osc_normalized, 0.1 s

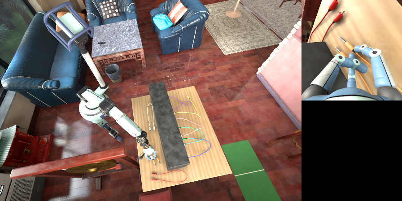R 751 -127 23, 51 -31 -80, -69 41 -60, 24, tips 0 28 103, 13 8 146, -14 8 146. Base. Camera 916 -204 1254, -34 39 -86, 84 53 -9

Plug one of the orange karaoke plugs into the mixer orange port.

[0.000, 0.000, -0.005, 0.000, 0.000, 0.000, 0.67, 0.000, 0.000, 0.000, 0.000, 0.000, 0.000, 0.000, 0.000, 0.000, 0.000, 0.000, 0.000]
